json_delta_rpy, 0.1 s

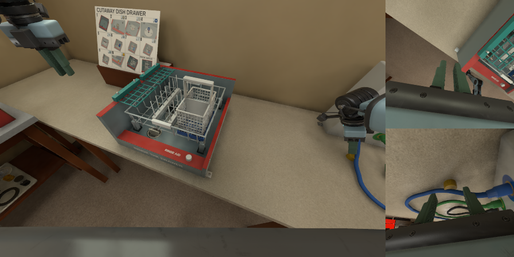R 486 -641 61, -31 -47 -82, 82 -57 1, 53. L 597 404 310, -1 0 -100, 3 -100 0, 16. Base. Camera 200 0 502, 65 0 -76, 0 -100 0

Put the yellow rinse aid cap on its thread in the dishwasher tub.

{"right": {"position": {"x": -1.2, "y": -2.2, "z": -5.4}}}
